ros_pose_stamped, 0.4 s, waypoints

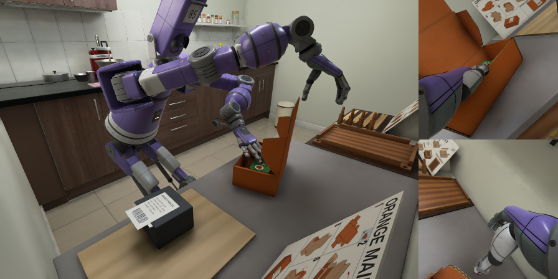R 728 21 1060, 0 0 -100, 98 18 0, 85, tips 15 -3 124, 21 97 125, 4 97 125, -12 97 122. L 502 -10 780, 15 -8 -99, -87 47 -17, 30, tips 54 -104 74, 27 -144 97, 4 -153 102, -18 -145 97. Base. Camera 728 -759 1238, -42 80 -43, 88 47 0
right_pose: {position: {x: 0.7280, y: 0.0208, z: 1.0605}, orientation: {x: -0.642, y: -0.767, z: 0.002, w: 0.002}}
right_gripper: {position: 0.0851}
right_thumb: {thumb_x: 0.0149, thumb_y: -0.0035, thumb_z: 0.1245}
right_index: {index_x: 0.0207, index_y: 0.0967, index_z: 0.1250}
right_middle: {middle_x: 0.0043, middle_y: 0.0965, middle_z: 0.1250}
right_ring: {ring_x: -0.0125, ring_y: 0.0972, ring_z: 0.1218}
left_pose: {position: {x: 0.5022, y: -0.0100, z: 0.7795}, orientation: {x: -0.509, y: 0.857, z: -0.073, w: 0.044}}
left_gripper: {position: 0.0295}
left_thumb: {thumb_x: 0.0542, thumb_y: -0.1041, thumb_z: 0.0742}
left_index: {index_x: 0.0267, index_y: -0.1440, index_z: 0.0966}
left_middle: {middle_x: 0.0043, middle_y: -0.1533, middle_z: 0.1017}
left_ring: {ring_x: -0.0177, ring_y: -0.1448, ring_z: 0.0973}
base: {forward: 0.0000, left: 0.0000, turn_left: 0.000}

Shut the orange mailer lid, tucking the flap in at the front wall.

right_pose: {position: {x: 0.7245, y: 0.0190, z: 1.0425}, orientation: {x: -0.642, y: -0.767, z: -0.003, w: 0.001}}
right_gripper: {position: 0.0848}
right_thumb: {thumb_x: 0.0151, thumb_y: -0.0030, thumb_z: 0.1243}
right_index: {index_x: 0.0207, index_y: 0.0969, index_z: 0.1250}
right_middle: {middle_x: 0.0044, middle_y: 0.0967, middle_z: 0.1250}
right_ring: {ring_x: -0.0124, ring_y: 0.0971, ring_z: 0.1216}
left_pose: {position: {x: 0.4976, y: -0.0089, z: 0.7684}, orientation: {x: -0.507, y: 0.860, z: -0.048, w: 0.026}}
left_gripper: {position: 0.0144}
left_thumb: {thumb_x: 0.0571, thumb_y: -0.1030, thumb_z: 0.0742}
left_index: {index_x: 0.0264, index_y: -0.1439, index_z: 0.0968}
left_middle: {middle_x: 0.0043, middle_y: -0.1324, middle_z: 0.1206}
left_ring: {ring_x: -0.0177, ring_y: -0.1449, ring_z: 0.0977}
base: {forward: 0.0001, left: 0.0003, turn_left: 0.000}
